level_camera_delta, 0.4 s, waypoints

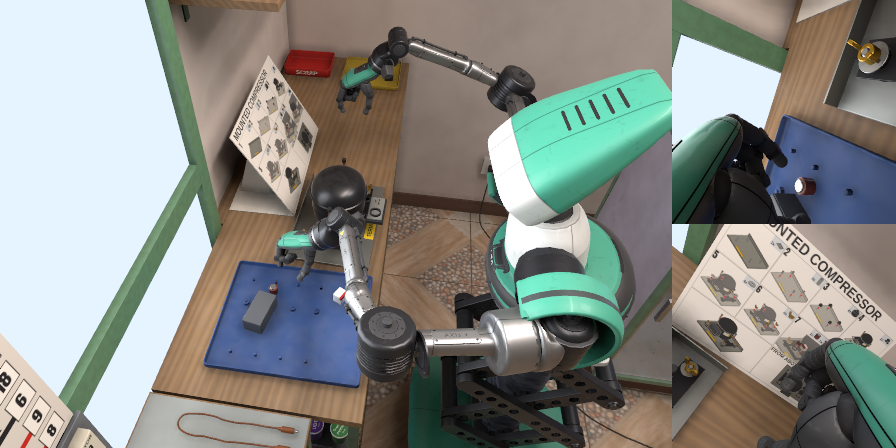R 52 809 1200, 1 100 0, -99 1 13, 30, tips 15 16 125, 15 78 125, 6 44 74, -10 40 66, -21 39 59. L -109 972 767, -29 91 -29, 78 5 -62, 31, tips 15 -15 124, 15 -78 126, 6 -43 74, -10 -40 66, -21 -39 59. Base. Camera 1848, 0 73 69, 100 0 0

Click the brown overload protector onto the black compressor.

R500501500500501499499t500500500i500500500m500500500r500499500l501500500 L458516484494512506501t500500500i500500500m500500500r500500500l500500501 B500500500
